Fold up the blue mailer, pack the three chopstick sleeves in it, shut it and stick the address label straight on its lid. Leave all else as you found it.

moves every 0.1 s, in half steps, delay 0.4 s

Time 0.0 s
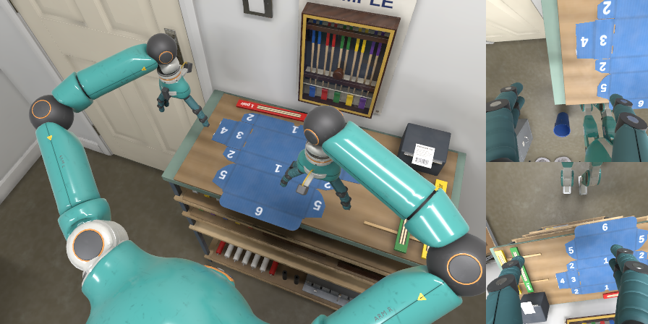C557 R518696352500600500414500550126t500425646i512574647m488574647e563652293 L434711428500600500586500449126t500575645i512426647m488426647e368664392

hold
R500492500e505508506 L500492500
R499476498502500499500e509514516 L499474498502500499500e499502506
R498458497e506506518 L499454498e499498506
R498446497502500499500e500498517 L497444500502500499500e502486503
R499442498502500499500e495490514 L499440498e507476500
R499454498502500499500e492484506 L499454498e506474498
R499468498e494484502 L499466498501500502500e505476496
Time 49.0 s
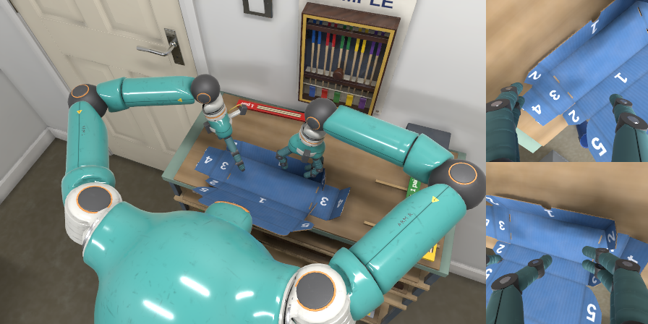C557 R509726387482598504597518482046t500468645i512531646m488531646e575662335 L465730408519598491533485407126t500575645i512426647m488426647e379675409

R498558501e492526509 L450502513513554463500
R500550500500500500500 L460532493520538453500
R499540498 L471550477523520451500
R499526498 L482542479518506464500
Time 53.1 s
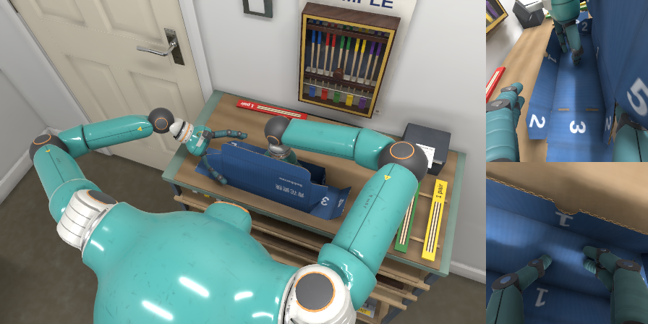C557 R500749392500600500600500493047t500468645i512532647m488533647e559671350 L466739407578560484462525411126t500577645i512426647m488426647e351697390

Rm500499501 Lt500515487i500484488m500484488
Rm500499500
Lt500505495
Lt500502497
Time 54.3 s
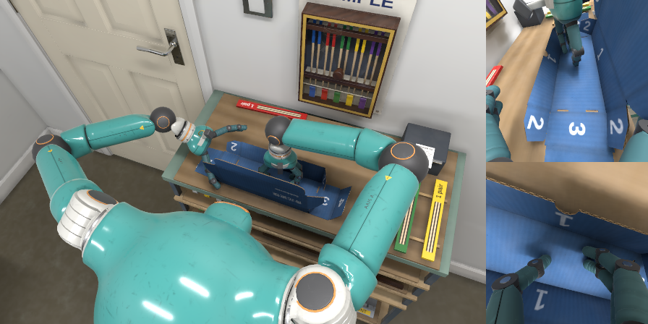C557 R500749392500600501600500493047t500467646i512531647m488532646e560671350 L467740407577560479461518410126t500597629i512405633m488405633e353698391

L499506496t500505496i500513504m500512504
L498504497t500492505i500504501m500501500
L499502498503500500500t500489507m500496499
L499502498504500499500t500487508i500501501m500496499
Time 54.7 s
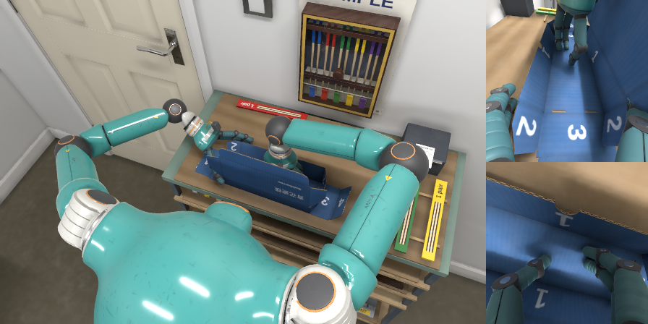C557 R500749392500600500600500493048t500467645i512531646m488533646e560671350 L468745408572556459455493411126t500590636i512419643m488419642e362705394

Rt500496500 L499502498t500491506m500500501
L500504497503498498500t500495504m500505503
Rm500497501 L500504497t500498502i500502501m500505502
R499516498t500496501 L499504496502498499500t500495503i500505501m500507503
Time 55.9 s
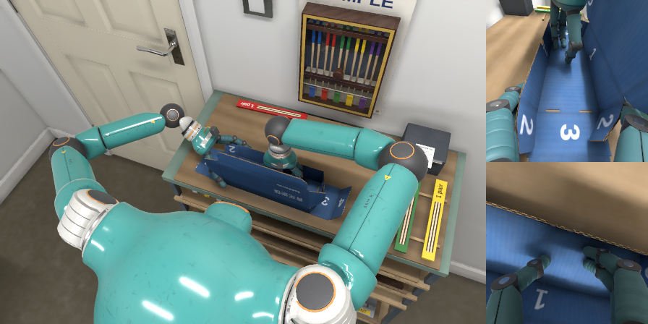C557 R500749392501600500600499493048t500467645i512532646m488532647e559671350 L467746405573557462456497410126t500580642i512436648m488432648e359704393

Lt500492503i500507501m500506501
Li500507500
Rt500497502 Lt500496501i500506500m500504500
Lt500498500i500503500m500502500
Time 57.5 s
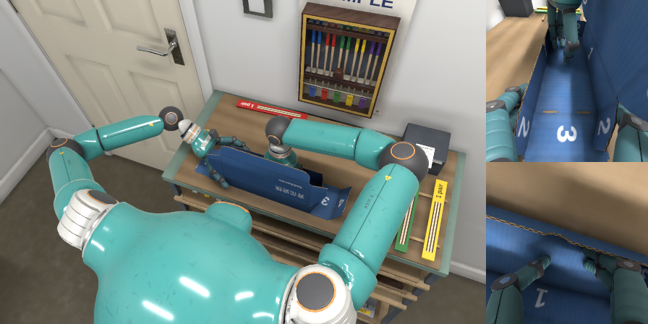C557 R500749392500600500600500493048t500467645i512532646m488532646e560671350 L467746404574557464456500410116t500573646i512440646m488439647e357704392

R502408503501502502500t500490500i500509500m500509500 Lt500499500i500501500
R506396498t500500499i500503500
R524414489500506510500
R552438479503512520500t500504500i500499500e567474436
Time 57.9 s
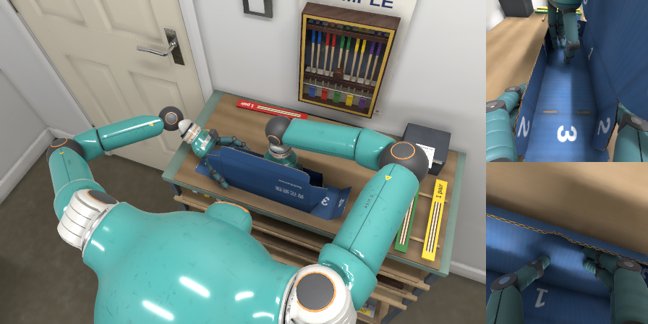C557 R500748391500600500600500493053t500463646i512533647m488532647e560671350 L467746404574557464456500410118t500574646i512439647m488439647e357704392

R573462471503518528500e583490411
R578476467503518530500
R577480466504518532500
R577486466503520530500
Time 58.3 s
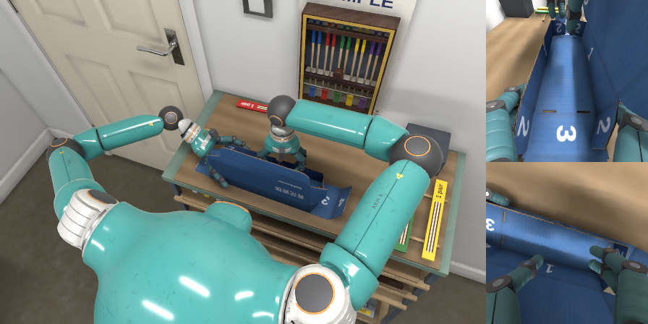C557 R502728391497600501600503491068t500456645i512542647m488541647e564661346 L467746404574557464456500410118t500574645i512439646m488438647e357704392

R577484466503520530500
R577484466505518531500
R575486467505518531500
R572490469504518532500
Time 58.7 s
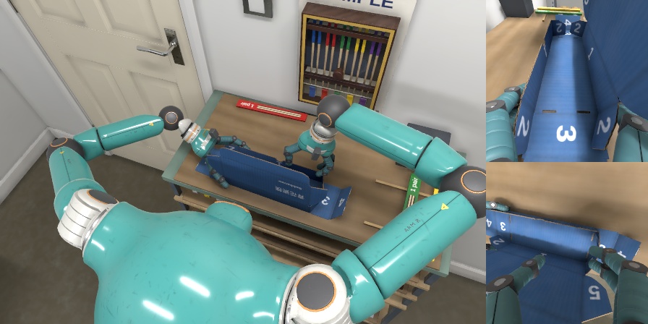C557 R518721384475597506594525478066t500458646i512541647m488541647e582660324 L467746404574557464456500410118t500574645i512439646m488438647e357704392

R560508473504514532500
R542532479509510533500
R525552484512506533500
R516564488514504532500
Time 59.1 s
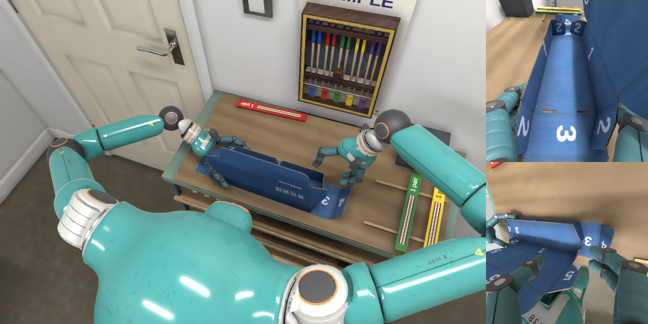C557 R534717377455588515582547467066t500458646i512541647m488541647e591662300 L467746404574557464456500410118t500574645i512439646m488438647e357704392

R511554492512504523500e502528483
R505528496507502512500e501510494
Re500502500
hold
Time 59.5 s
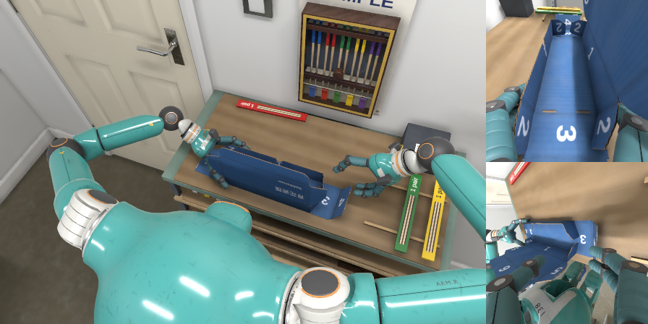C557 R544722373436573524564568464066t500458646i512541647m488541647e593666285 L467746404574557464456500410118t500574645i512439646m488438647e357704392

hold
hold
hold
hold
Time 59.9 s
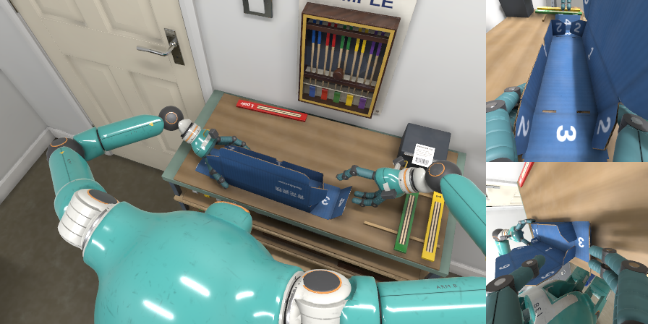C557 R545729372429564530555577468066t500458646i512541647m488541647e593669283 L467746404574557464456500410118t500574645i512439646m488438647e357704392

hold
R498500497
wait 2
R500500500
hold
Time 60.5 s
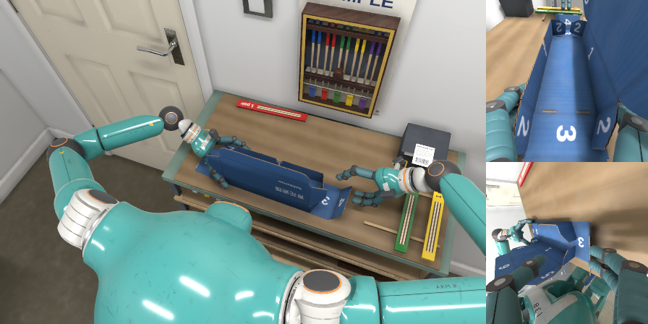C557 R545729372429564529555577467066t500458646i512541647m488541647e593669283 L467746404574557464456500410118t500574645i512439646m488438647e357704392

R500500500499500498500t500496500i500504500m500504500
R500502503492498486500t500493500i500506500m500507500 Li500501500
R501504504487496472500i500506500m500506500 Lt500501500i500499500m500499500
R501504504485496466500 Lt500502500i500498500m500497500
R501504504484498465500 Lt500504500i500496500m500496500
R501504504484498465500
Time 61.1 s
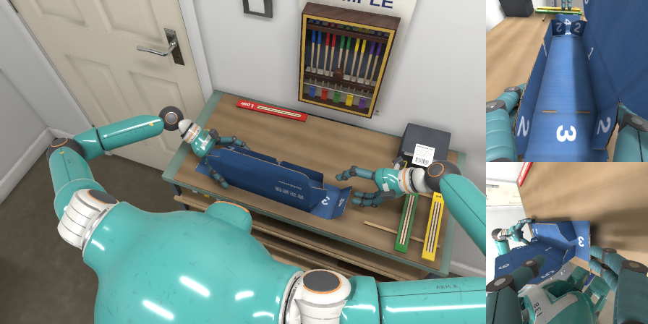C557 R545729371429564529556576467067t500457646i512542647m488542647e593669283 L467746404574557464456500410118t500574645i512439646m488438647e357704392

R502504506484496465500 Lt500501500i500498500m500498500
R500506507484496465500
R500506507482498466500
R499512506485498469500
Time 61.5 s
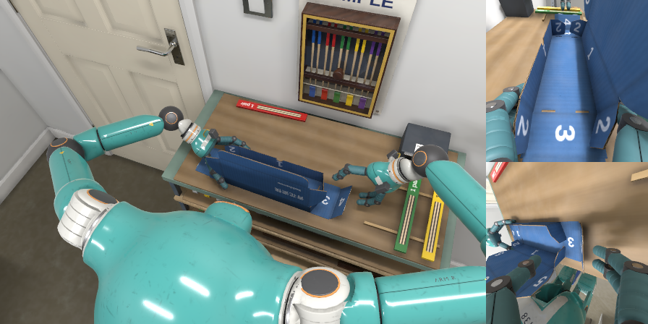C557 R545730372445582520572557462079t500451646i512547647m488547647e593666289 L467746404574557464456500410124t500577645i512436646m488436647e357704392

R501522504487498472500
R500536503492498483500 Lt500499500
R498546501
R496544501e498514511
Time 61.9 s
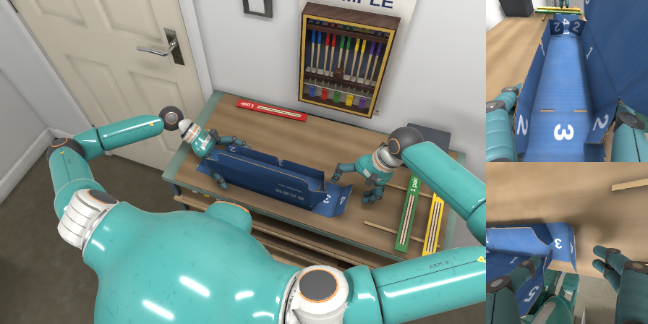C557 R546731373466593509584535458079t500451646i512547647m488547647e591664299 L467746404574557464456500410126t500579645i512434646m488433647e357704392

R488534504 Li500501500
R482518509
R477506509
R476500511 Lm500501501
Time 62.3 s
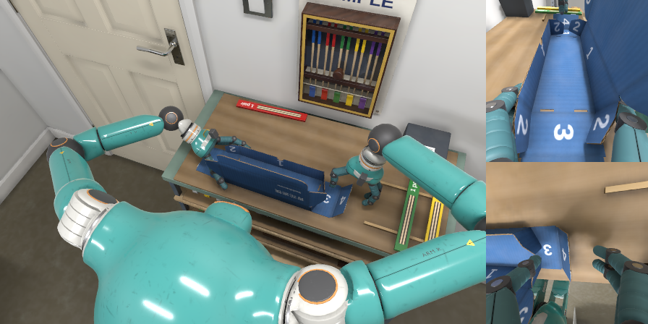C557 R546739373481598501589517457079t500451646i512547647m488547647e590666307 L467746404574557464456500410126t500578644i512434646m488433647e357704392

R478500511
R486500508 Li500501501
hold
Lm500501500
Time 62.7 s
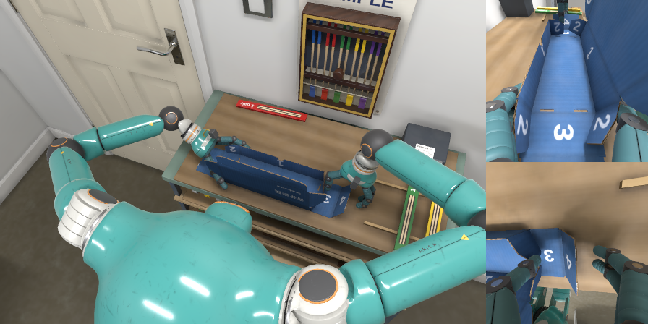C557 R542744375481598501589518457079t500451646i512547647m488547647e589668310 L467746404574557464456500410126t500578644i512434646m488433647e357704392

hold
Li500502500m500501500
hold
Lt500500501
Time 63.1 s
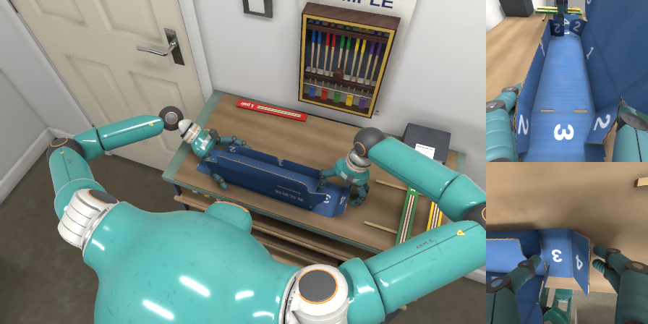C557 R539743376481598501589518457079t500451646i512547647m488547647e588669313 L467746404574557464456500410126t500578644i512434646m488434648e357704392

hold
Lt500499501
L500502497
Lt500497501
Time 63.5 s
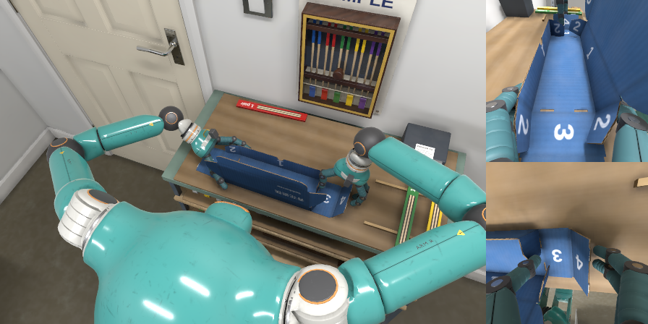C557 R539743376481598501589518457079t500451646i512547647m488547647e588669313 L467746404574557464456500410126t500578644i512434646m488434647e357704392

hold
Lm500500499
L500500500
hold
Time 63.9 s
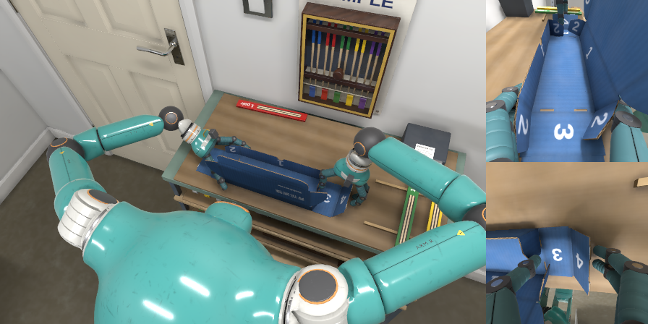C557 R539743376481598501589518457079t500451646i512547647m488547647e588669313 L467746404574557464456500410126t500579645i512434646m488434647e357704392

hold
Lt500500499m500501501
R501500502t500503500i500498500m500498500
R496502508501500502500t500506500i500495500m500495500
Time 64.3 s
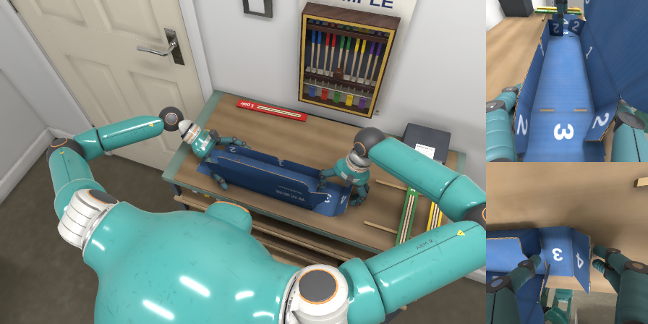C557 R539743376481598501589518457079t500451646i512547647m488547647e588669313 L467746404574557464456500410126t500577645i512434646m488434647e357704392

R489504518503498508500 Lt500501500
R486506525504496509500i500495500m500495500
R485506526504496509500i500498500m500498500
R481506522503498508500t500507499i500494499m500494499
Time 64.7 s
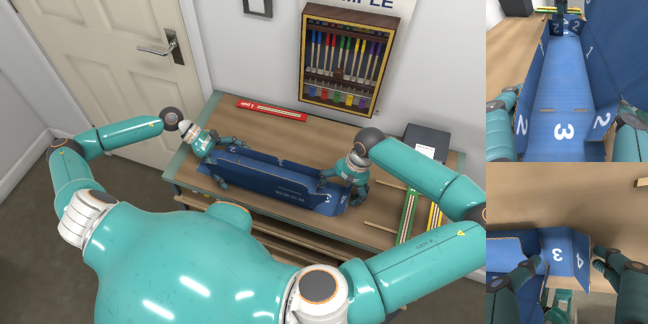C557 R540743377481598501589518457078t500452646i512547647m488547647e588669313 L467746404574557464456500410126t500577645i512434646m488434647e357704392

R478506517503500508500t500511498i500491499m500491499
R480494510504500509500t500508499i500494499m500493499 Lt500499501
R483478500506500511500t500505500i500493500m500493500 Lt500498501
R488472494509502518500
